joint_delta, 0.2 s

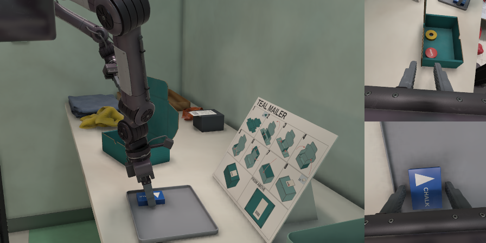R joints 39 73 -107 101 -14 -31 123, 275 -374 20, 19 -8 -98, -38 -93 0, 73. L joints 75 57 -107 85 -35 36 35, 489 178 217, -1 -74 -67, -100 1 1, 32. Torso joints 923. Base. Camera -248 -1268 535, 56 78 -27, 82 -58 1

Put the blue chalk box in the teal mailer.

R500500500500500500500496 B500500500
